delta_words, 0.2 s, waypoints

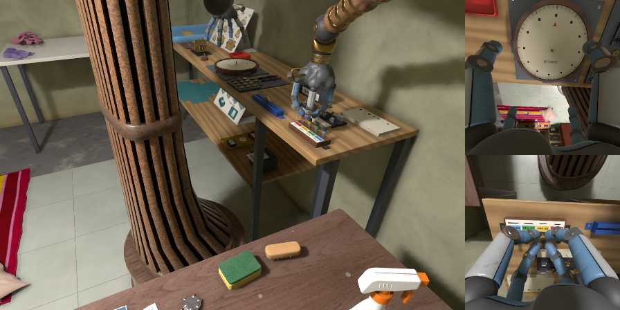R 272 461 978, -5 100 2, 29 0 96, 22, tips 0 -21 179, 20 0 178, 0 21 179, -21 0 179. L -37 376 1723, 0 100 0, 96 0 -27, 195, tips 0 110 179, 110 0 179, 0 -110 179, -110 0 179. Base. Camera 1447, 0 55 84, 100 0 0

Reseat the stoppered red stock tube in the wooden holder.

R left 26 up 3 near 17 tipnear 1 cw 2 tipright 2t500500500i499500500m500500500r500500500 L right 0 B500500500
